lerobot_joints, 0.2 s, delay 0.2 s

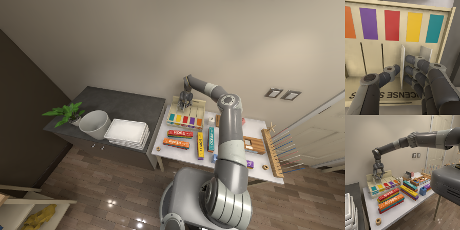R joints 8 80 61 57 -86 83 -73, 747 228 141, -1 6 -100, -1 100 6, 11, tips 0 -18 176, 30 16 178, 0 16 178, -30 16 178. Torso joints 889. Base. Camera 13 173 951, 59 14 -79, 22 -97 0
{"j1.pos": 7.7, "j2.pos": 80.0, "j3.pos": 60.6, "j4.pos": 57.1, "j5.pos": -85.6, "j6.pos": 83.1, "j7.pos": -72.9, "grip.pos": 7, "thumb_x.pos": 0.0, "thumb_y.pos": -17.9, "thumb_z.pos": 175.7, "index_x.pos": 30.3, "index_y.pos": 15.9, "index_z.pos": 177.9, "middle_x.pos": 0.0, "middle_y.pos": 16.4, "middle_z.pos": 178.2, "ring_x.pos": -30.3, "ring_y.pos": 15.7, "ring_z.pos": 177.6, "t1.pos": 889.5, "forward.pos": 0.0, "left.pos": 0.0, "turn_left.pos": 0.0}

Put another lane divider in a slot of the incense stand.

{"j1.pos": 8.2, "j2.pos": 79.1, "j3.pos": 60.7, "j4.pos": 57.6, "j5.pos": -85.3, "j6.pos": 83.5, "j7.pos": -73.2, "grip.pos": 7, "thumb_x.pos": 0.0, "thumb_y.pos": -17.9, "thumb_z.pos": 175.7, "index_x.pos": 30.3, "index_y.pos": 15.3, "index_z.pos": 177.8, "middle_x.pos": 0.0, "middle_y.pos": 16.0, "middle_z.pos": 178.2, "ring_x.pos": -30.3, "ring_y.pos": 16.7, "ring_z.pos": 177.6, "t1.pos": 889.6, "forward.pos": 0.0, "left.pos": 0.0, "turn_left.pos": 0.0}
